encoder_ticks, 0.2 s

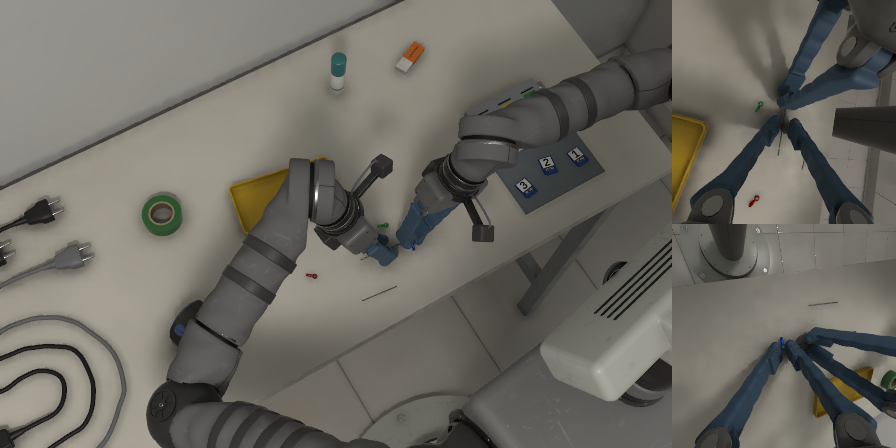R joints 62 44 -80 128 -137 86 -117, 383 -54 17, 5 37 -93, 10 92 37, 6. L joints 53 28 -65 109 -131 107 -54, 389 -2 21, -27 -38 -89, -96 9 25, 13. Camera 38 414 1388, 29 -26 -92, -59 -80 4
2749,2544,1137,3504,492,3027,715,6,2650,2366,1311,3284,556,3265,1431,13

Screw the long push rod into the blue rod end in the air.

2745,2544,1135,3501,490,3024,714,0,2650,2366,1310,3283,556,3265,1431,0
